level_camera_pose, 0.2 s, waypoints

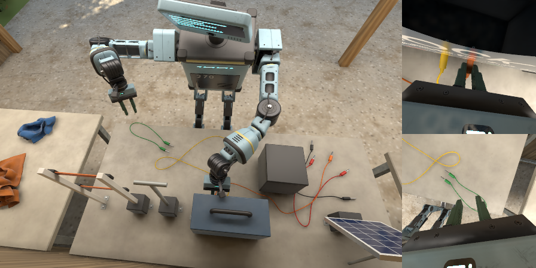R -352 766 578, 11 94 -33, -94 0 -34, 31. L 43 944 217, -5 92 -40, -100 -1 9, 13. Base. Camera 997, -2 86 50, 100 2 0
R412692394511594467406500466031 L511736304495592460400499509013 B500500500

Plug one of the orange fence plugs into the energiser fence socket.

R412692395 L511736304495592460400499509031
